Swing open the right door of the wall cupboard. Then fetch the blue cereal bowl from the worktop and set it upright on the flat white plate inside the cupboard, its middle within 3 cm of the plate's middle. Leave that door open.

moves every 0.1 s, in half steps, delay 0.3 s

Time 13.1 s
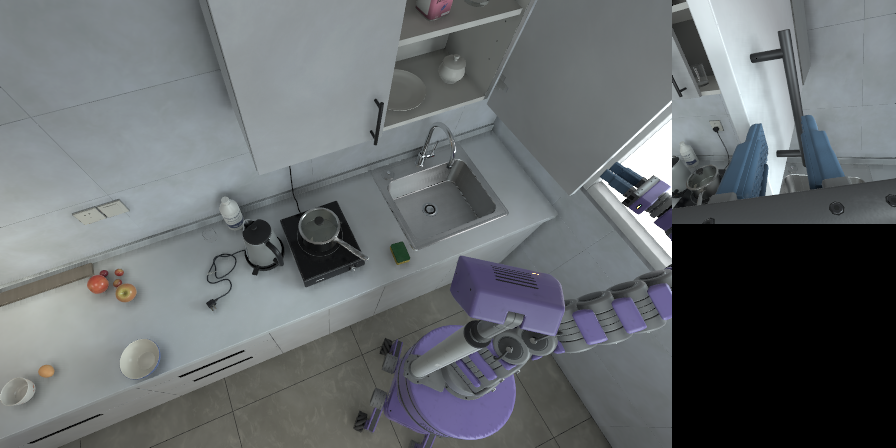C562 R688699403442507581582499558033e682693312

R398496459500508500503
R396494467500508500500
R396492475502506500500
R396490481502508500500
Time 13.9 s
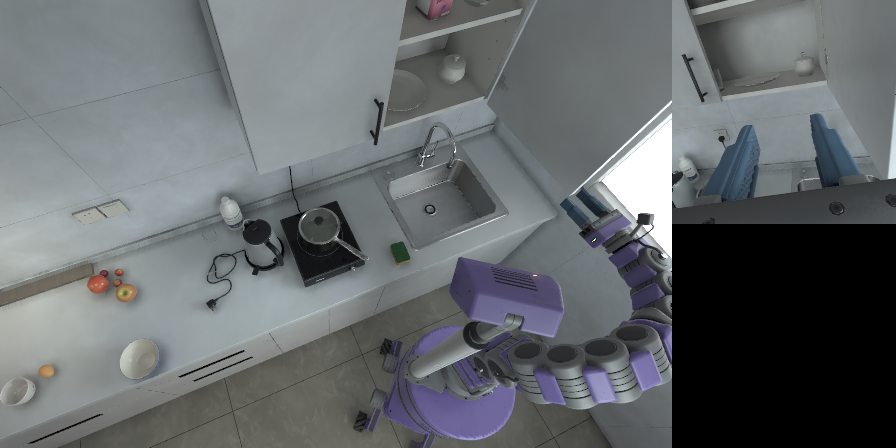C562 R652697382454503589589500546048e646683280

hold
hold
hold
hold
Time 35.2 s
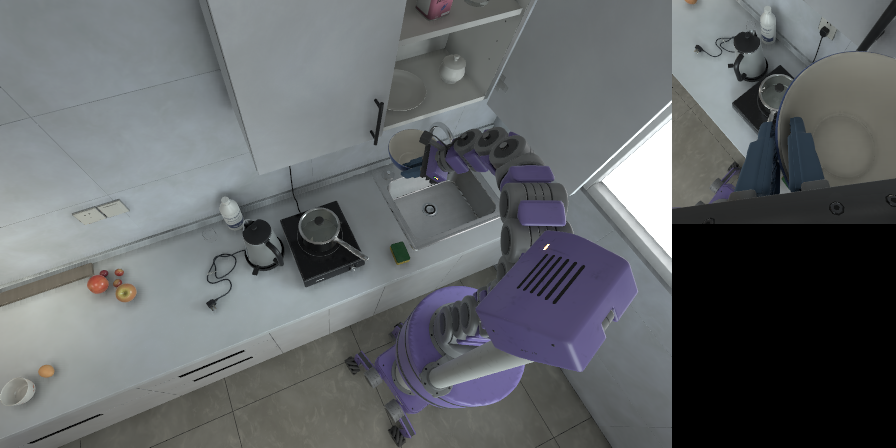C562 R552708411441576529523481595014e590637339

R552470586502510498500
R525480596502510500500
R497490600502510500500
R467502598504508500500
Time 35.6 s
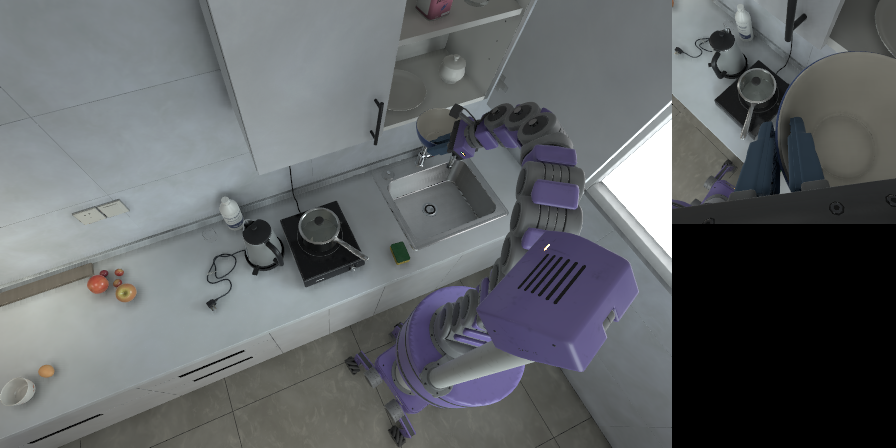C562 R570700426445576534531482593014e598635349

R447508590
R438510586
R438510584
R442512582
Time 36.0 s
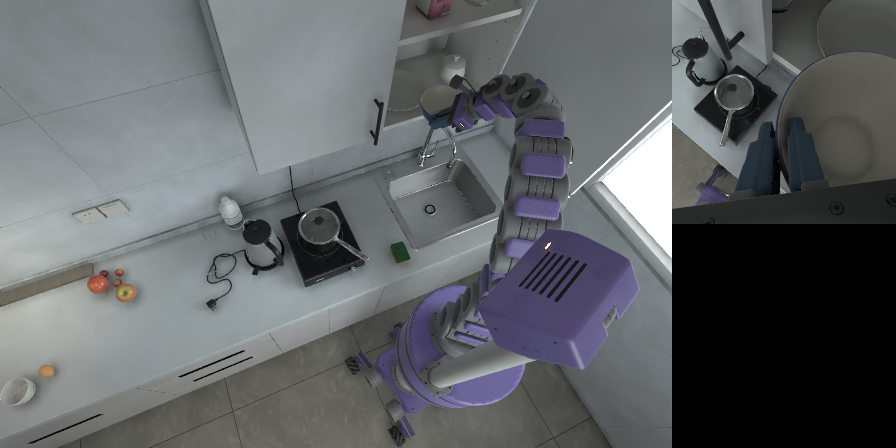C562 R570698448447577537537482591014e598639368

R446510576
R452506568
R456506558
R462504548
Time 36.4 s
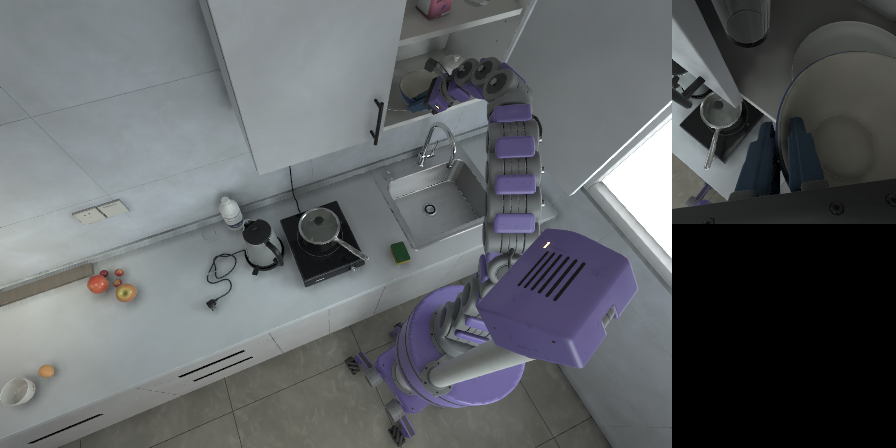C562 R559701465447577537537482591014e593648386

R466504538
R472508532
R476510526
R484518514
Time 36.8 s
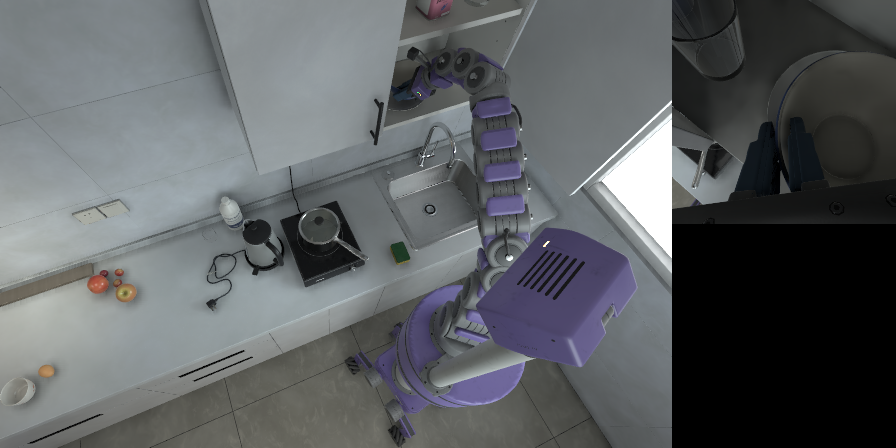C562 R548704482447576537538482591014e592659400

R492514504
R498508498
hold
hold
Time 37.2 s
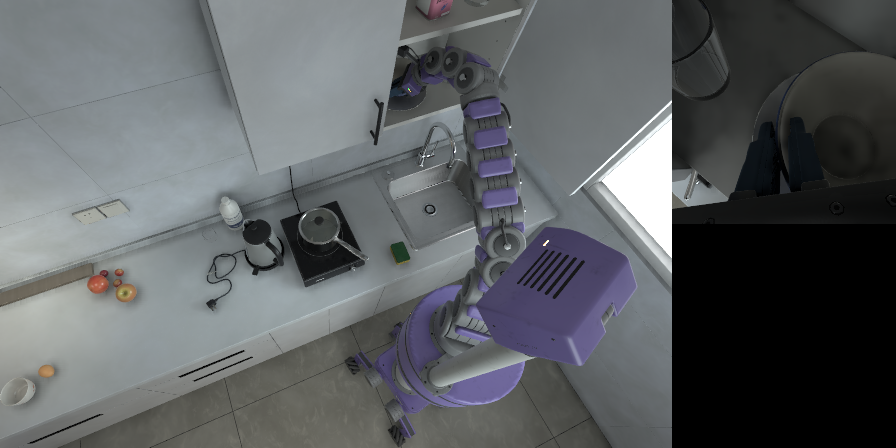C562 R543708489447576537538482591014e591666408

R498494494
hold
hold
R498494494
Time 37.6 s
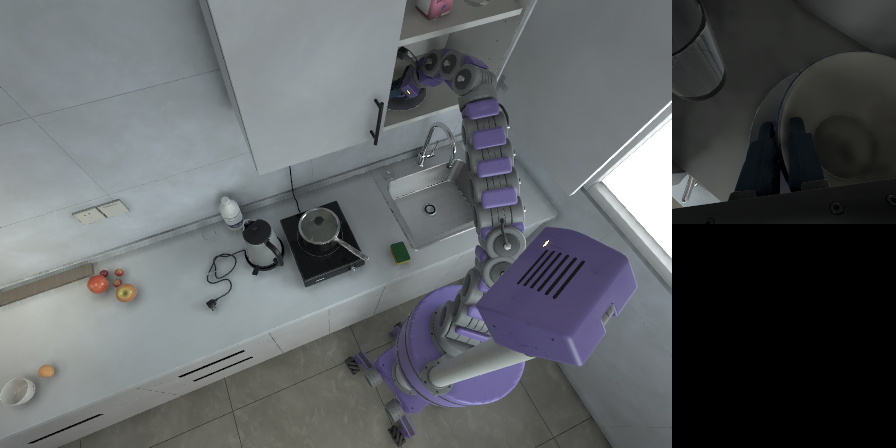C562 R543709489447576538538481591014e591667408

R496494492
R496494492502500498500
hold
hold
hold
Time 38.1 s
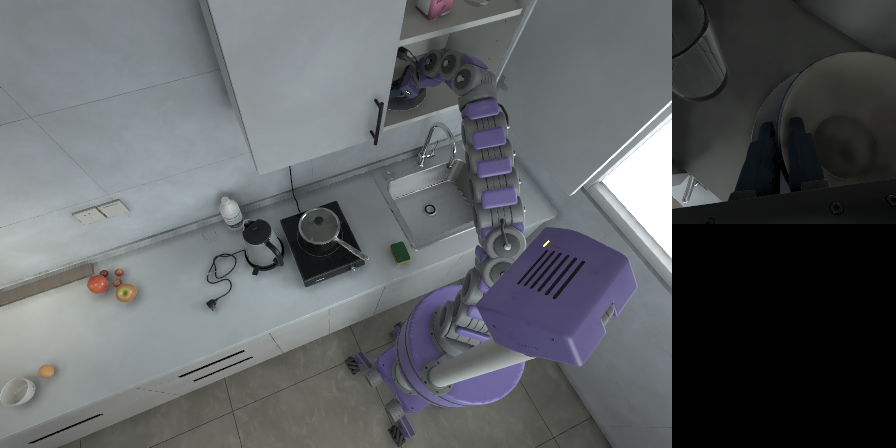C562 R543709489447576538538482591014e590667407

R504502494
R506510494500500500532
R506506494
R502502496
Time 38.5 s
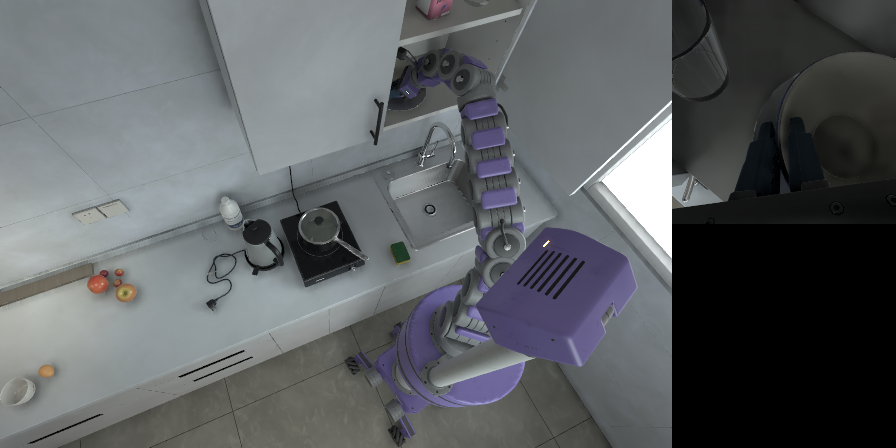C562 R542709489447576538538481591014e590666407

hold
hold
hold
R502494494
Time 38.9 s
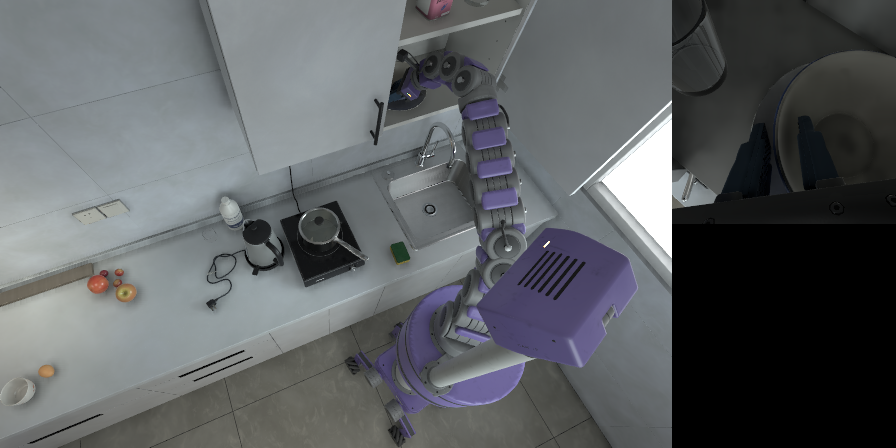C562 R543711488447576538538481591032e590667407

R510480488
R520464480502500502500
R530448472506500510500
R536438468512500516500
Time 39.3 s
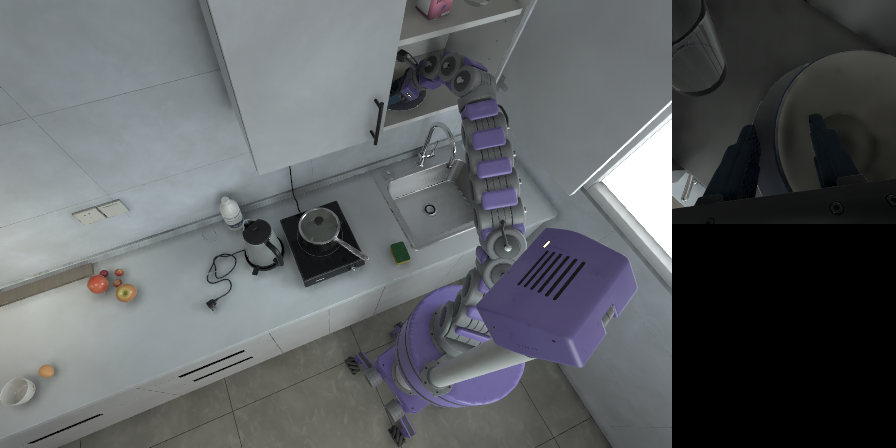C562 R543711488447576538538481591046e590667407

R538436464516500522500
R536444458518498524500
R536462448518498524500
R538478442518500522500
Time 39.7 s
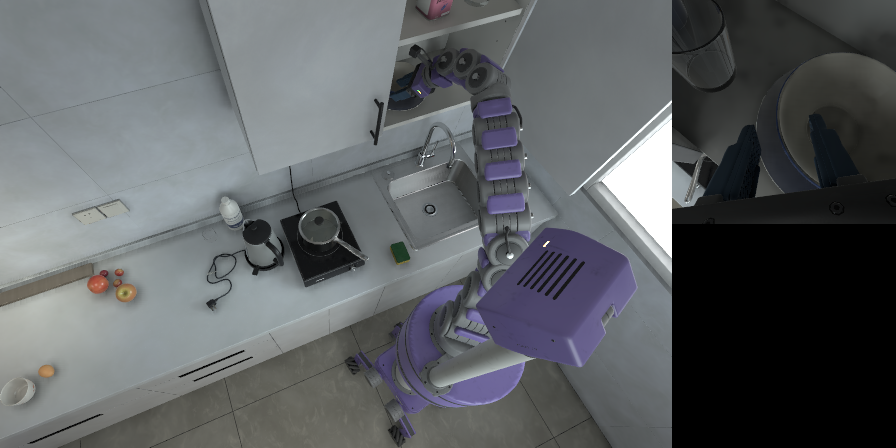C562 R550701484442571541539480590046e594658399

R540486436518500524500
R540490432516500522500
R538494432512500516500
R536494434506500508500
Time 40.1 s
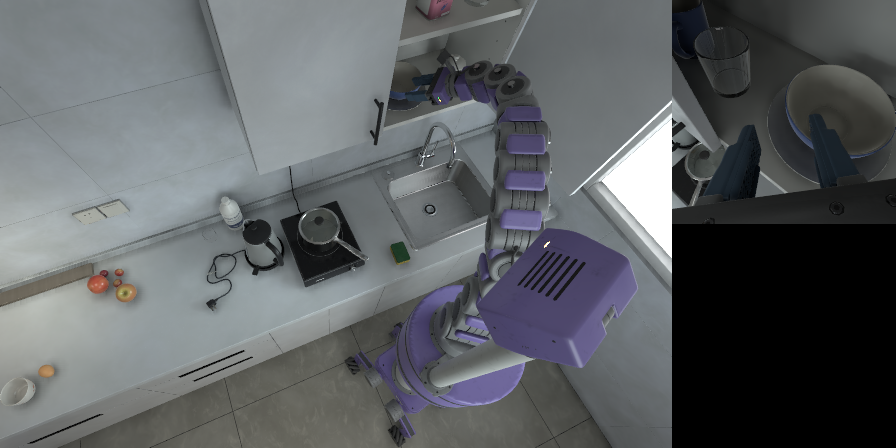C562 R559693474430552550543475587046e602649384

R530496444502498504500
R524496460500498500500
R514498476
hold
